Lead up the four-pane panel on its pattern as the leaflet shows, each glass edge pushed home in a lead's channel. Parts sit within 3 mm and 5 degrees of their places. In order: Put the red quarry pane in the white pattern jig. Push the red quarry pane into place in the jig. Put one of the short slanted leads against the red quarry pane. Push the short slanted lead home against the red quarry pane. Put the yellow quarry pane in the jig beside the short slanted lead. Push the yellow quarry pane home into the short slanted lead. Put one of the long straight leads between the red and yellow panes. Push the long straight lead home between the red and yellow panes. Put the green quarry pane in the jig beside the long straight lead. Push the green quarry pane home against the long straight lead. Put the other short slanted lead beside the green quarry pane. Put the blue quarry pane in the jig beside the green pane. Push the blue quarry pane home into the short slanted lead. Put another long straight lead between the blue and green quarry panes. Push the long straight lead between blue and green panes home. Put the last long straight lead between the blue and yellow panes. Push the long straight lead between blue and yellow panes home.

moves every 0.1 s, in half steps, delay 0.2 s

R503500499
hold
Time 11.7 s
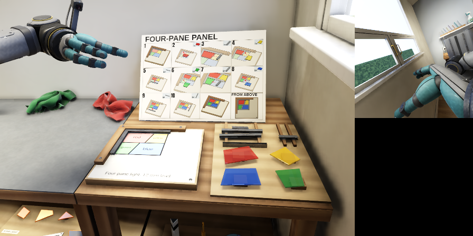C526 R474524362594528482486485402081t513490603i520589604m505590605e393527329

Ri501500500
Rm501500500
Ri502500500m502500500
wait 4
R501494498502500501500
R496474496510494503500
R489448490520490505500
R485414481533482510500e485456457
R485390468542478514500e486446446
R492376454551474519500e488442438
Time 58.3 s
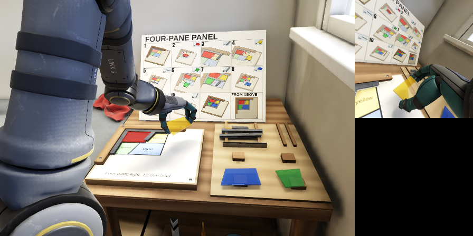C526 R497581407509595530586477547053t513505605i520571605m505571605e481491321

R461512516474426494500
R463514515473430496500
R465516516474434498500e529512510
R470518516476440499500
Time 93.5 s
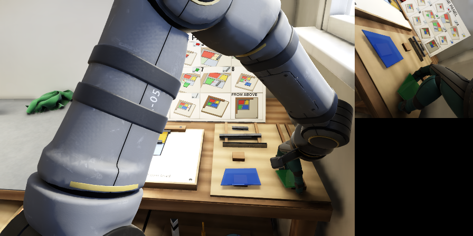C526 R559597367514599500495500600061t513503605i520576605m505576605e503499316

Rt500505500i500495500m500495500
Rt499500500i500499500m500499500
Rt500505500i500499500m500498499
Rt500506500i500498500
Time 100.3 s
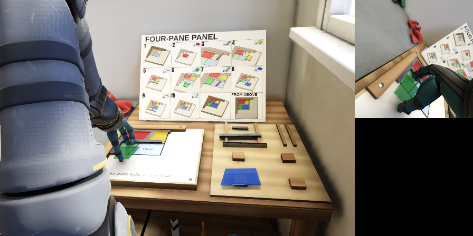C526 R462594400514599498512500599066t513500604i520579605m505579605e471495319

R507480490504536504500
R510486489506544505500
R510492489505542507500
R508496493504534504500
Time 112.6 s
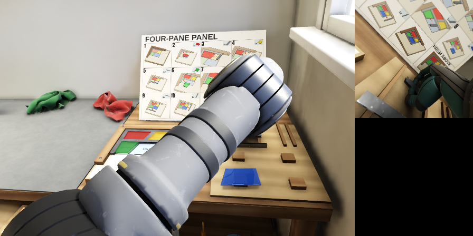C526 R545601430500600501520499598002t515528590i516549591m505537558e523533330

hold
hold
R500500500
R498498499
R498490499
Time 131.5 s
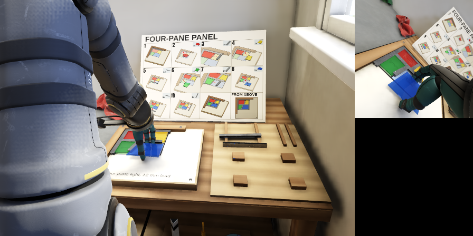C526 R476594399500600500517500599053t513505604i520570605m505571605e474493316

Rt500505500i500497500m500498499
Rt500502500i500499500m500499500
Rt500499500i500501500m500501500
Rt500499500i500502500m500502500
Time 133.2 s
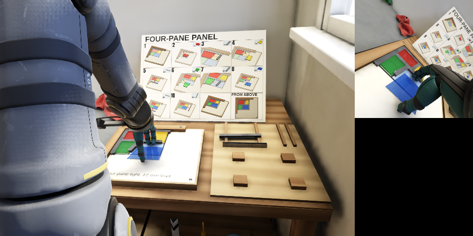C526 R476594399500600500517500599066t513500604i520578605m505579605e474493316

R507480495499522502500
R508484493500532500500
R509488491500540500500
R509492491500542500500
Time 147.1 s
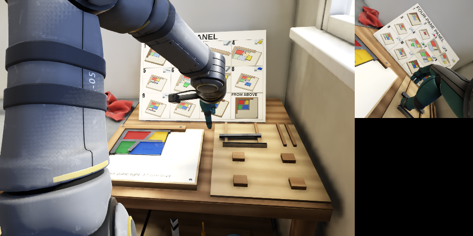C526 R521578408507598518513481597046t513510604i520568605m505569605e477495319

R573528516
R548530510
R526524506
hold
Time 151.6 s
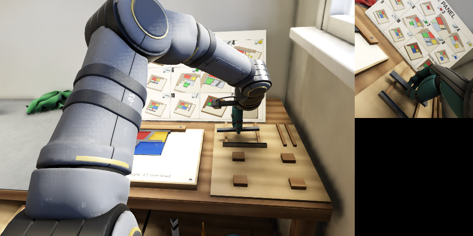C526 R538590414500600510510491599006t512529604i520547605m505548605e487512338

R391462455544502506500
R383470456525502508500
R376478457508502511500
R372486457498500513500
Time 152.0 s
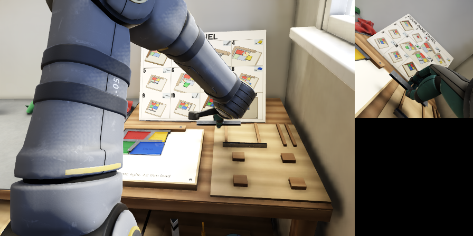C526 R522582409497592539512462592006t512529604i520547605m505548605e484499325

R369494458494500513500
R369500458490500511500
R370506460482500509500
R374512462473500505500
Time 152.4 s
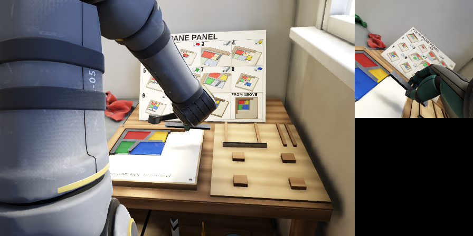C526 R501579401491591539515462591006t512529604i520547605m505548605e479492312

R380520468462500497500
R392526471453502490500
R407534476451500487500
R425534481456500485500
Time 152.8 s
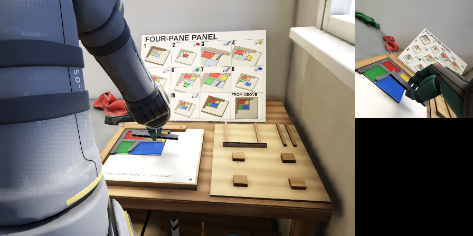C526 R481582395491596525516477596006t512529604i520547605m505548605e476488303

R448536488469500487500
R470532494482500491500
R486522497
R496512500
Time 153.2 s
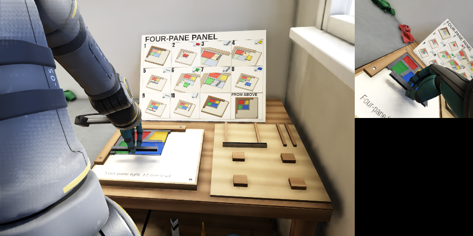C526 R470588391499600502515498599006t512529604i520547605m505548605e467490304

hold
hold
Rt502510497i499495499m500496499
hold
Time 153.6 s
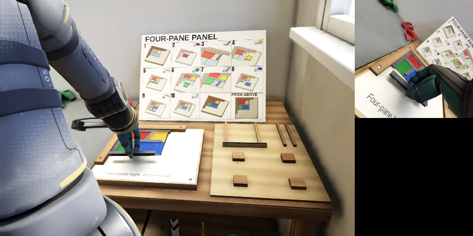C526 R468590390500600500515500599006t512529604i520547605m505548605e464491306

hold
hold
R503510499498504499500
R503518499498508499500
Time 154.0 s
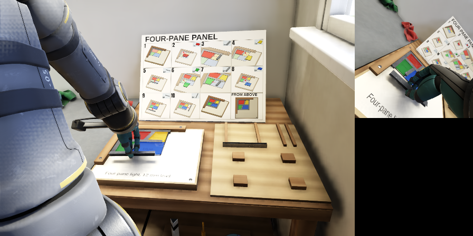C526 R468590390500600500515500599006t513529604i521547606m505548605e464491306

R502522501498508499500
R500520500500506500500
R502514501
hold
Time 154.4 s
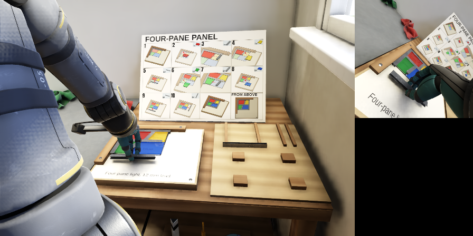C526 R469593390500600499519500598006t513529604i521547606m505548605e462492307

hold
hold
hold
Rt500505499i499497499m500498499
Rt501500500i500499500m500499500
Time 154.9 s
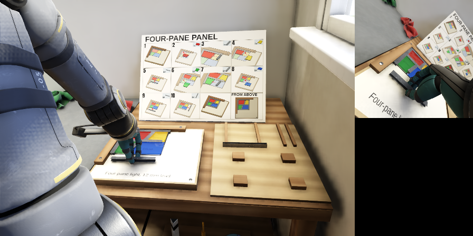C526 R469594390500600500519500598006t513529604i521547606m505548605e461493309

Rt500499500i500501500m500501500
Rt500499500i500502500m500502500
Rt500498500i500503500m500503500
Rt500498500i500503500m500503500
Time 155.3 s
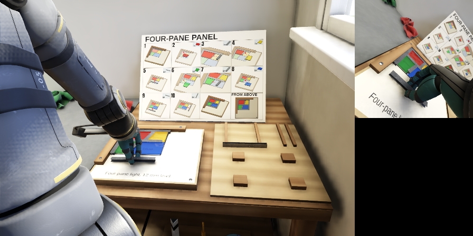C526 R469594390500600500519500598009t513527604i521548606m505549606e461493309

Rt500496500i500507500m500505500
Rt500497500i499505500
Rt500499500
Ri500501499
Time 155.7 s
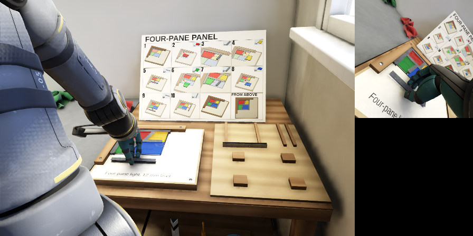C526 R469594390500600500519500598016t513524604i521553606m505553606e461493309

hold
R502498501
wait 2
R501498498510498498500
R500498496524496496500
R498496495539494493500
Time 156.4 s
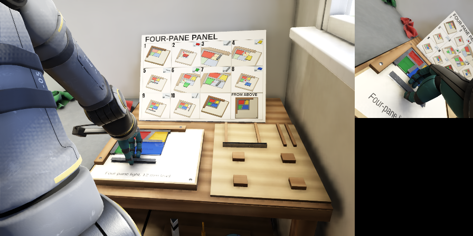C526 R469594390500600500519500598018t513524604i520555605m505555606e461493309

R499494493549494491500e437518478
R502492501542494492500
R506494510528496494500
R509496522
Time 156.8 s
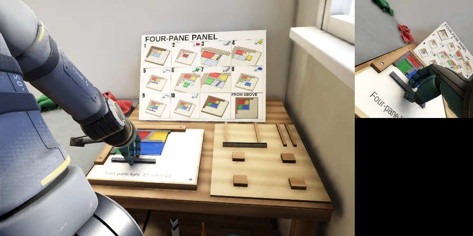C526 R468594390503598517516483597018t513524604i520555605m505555606e454494305

R508500529
R506500532
R504500533
R501500530
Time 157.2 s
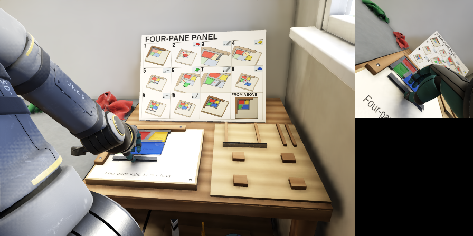C526 R469593393505596529514471595019t513524604i520555605m505555606e450496307

R500500527
R498500521
hold
hold
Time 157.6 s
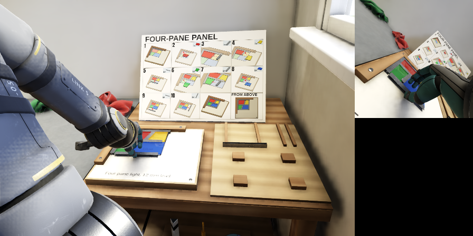C526 R469593398505596529514471595019t513524604i520555605m505555606e450497310

Rt500501500
hold
hold
hold
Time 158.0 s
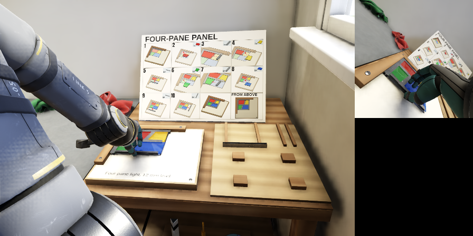C526 R469593399505596529514471595019t513523605i520555605m505555606e450498311

hold
R501498494t500502499
R501494485
R507478486502500501500
R522460491505500503500
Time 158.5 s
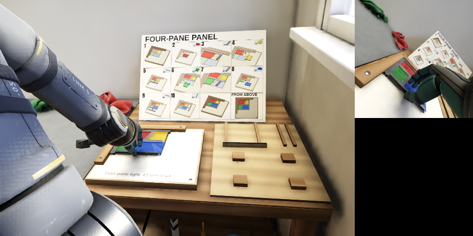C526 R469593399505596529514471595019t512523605i520555605m505555606e450498311

R552448494509500504500t500499500
R582444496513500504500t500499501e574466481
R608450498515500501500e574472490
R621458499513500497500e566482497
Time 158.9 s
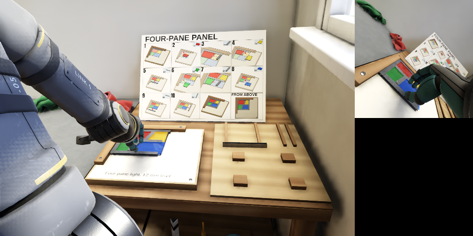C526 R472588397504595531514469594017t513525604i520555605m505555606e454494307

R627468500508500493500e555490505
R630474499504502488500e545496513
R632480498500502487500e534502521
R632486498498502486500
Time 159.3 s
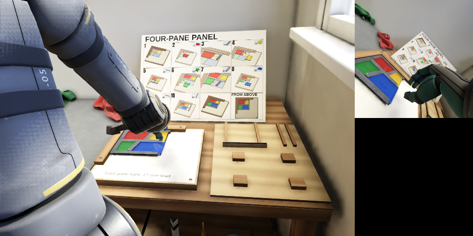C526 R490581398504592538514462591018t512524605i520555605m505555606e466491306

R632492498498502486500
R631496500498502486500
R625500499498502486500
R619504499497504487500
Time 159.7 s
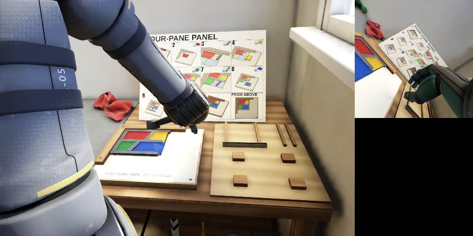C526 R512578398512592538512461591018t512524605i520555605m505555606e471491311

R606506499499502488500
R589508500500502491500e520532554
R572512500
R554516500
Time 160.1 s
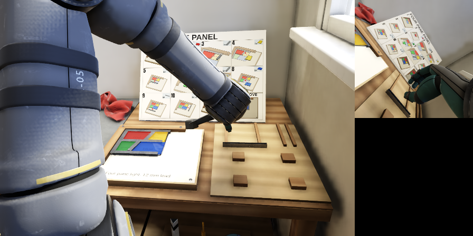C526 R532578398519591537510461591018t512524605i520555605m505555606e475495320

R531514500
hold
hold
hold
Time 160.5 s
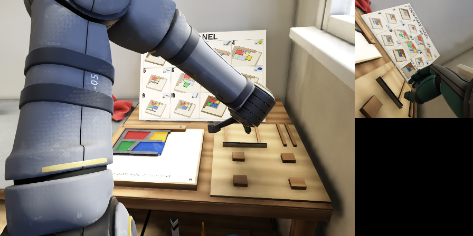C526 R542580398521590537510460591018t512524605i520555605m505555606e478500327

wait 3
R501500503492500503500t500497500i500503501m500503500
R503502504484500505500
R504502506476502508500i500502500
R505504509471502510500
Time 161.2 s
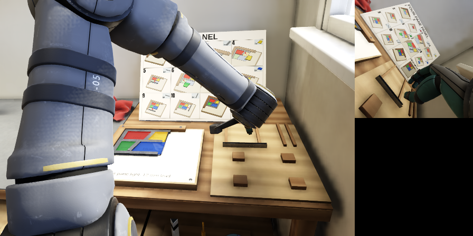C526 R542581398521591536510461592019t512524605i520555605m505555606e478500327

R505504509465502512500
R505504512460502514500
R506506510457502515500
R508506511455502514500
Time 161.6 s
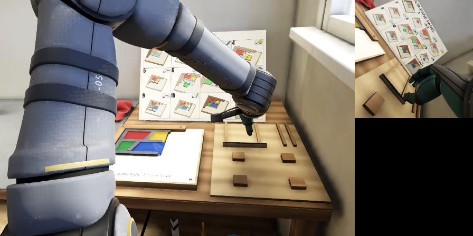C526 R542581399516596522512476596024t512521605i520557605m505558606e479500327

R508510511454504515500
R506510510453504515500
R506512510453504515500
R505512509454504515500
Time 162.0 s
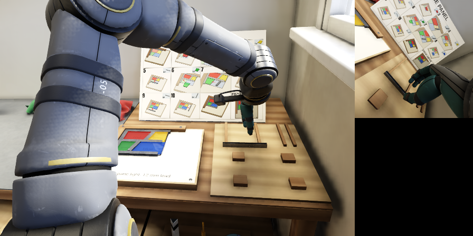C526 R543583400509600498513501599024t512521605i520557605m505558606e479506333

R505514509457502515500
R505514509458502513500
R505514509461502512500
R505516509465502512500
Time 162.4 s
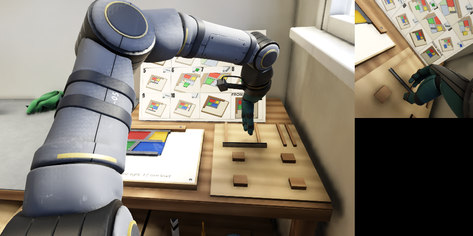C526 R543584401501596472514528595024t512521605i520557605m505558606e482516342

R504520506472502511500
R503524504479502507500
R502528501
R500528500
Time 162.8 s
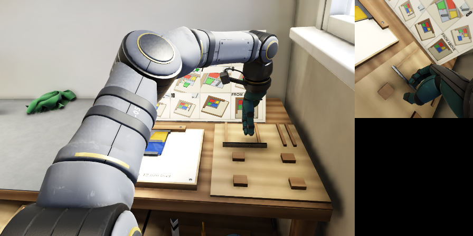C526 R544587402494588452513548587024t512521605i520557605m505558606e491527346

R500526500
R500520500
R500512500
hold
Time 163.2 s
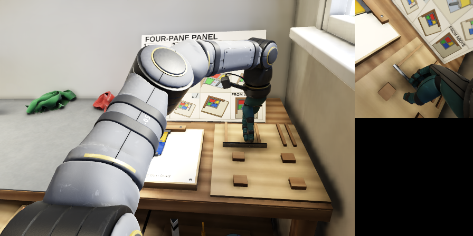C526 R544591402493585447512553584024t512521605i520557605m505558606e494532347

hold
R500500500499500502500
hold
hold
